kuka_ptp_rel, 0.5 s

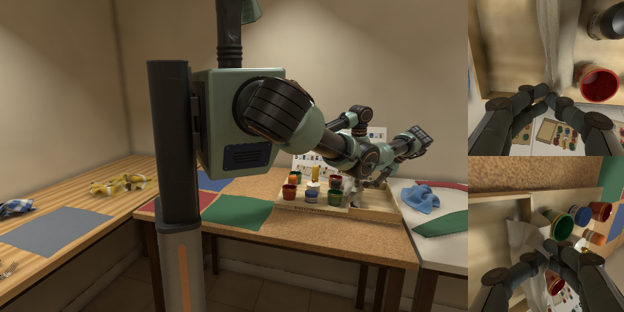R joints 56 -18 38 28 -108 -121, 562 64 124, -38 51 -77, -67 43 61, 0, tips 0 -7 147, 12 5 149, -12 5 147. L joints 52 -4 58 -5 -106 -35, 669 210 124, 8 4 -100, -80 60 -4, 0, tips 0 8 146, 12 -5 148, -12 -5 146. Torso joints 699. Base. Camera -148 -702 510, 27 92 -28, 96 -29 -2

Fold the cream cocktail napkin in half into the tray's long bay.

R: PTP_REL {A1 -0.31, A2 0.22, A3 0.01, A4 -5.05, A5 3.13, A6 -2.39}
L: PTP_REL {A1 -0.01, A2 -1.11, A3 -3.39, A4 -0.56, A5 6.43, A6 1.14}
L: GRIP(0.5)
